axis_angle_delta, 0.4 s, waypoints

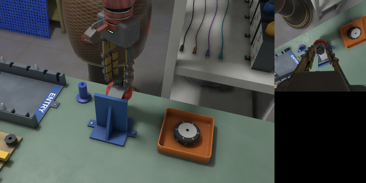R 507 266 146, 1 1 -100, 32 95 1, 44. Camera 1018 484 646, -67 -22 -71, -34 94 4

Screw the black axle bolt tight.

position: 0.0 0.0 -0.1; rotation: 0.01 0.14 0.99 1.5; gripper: 1.9
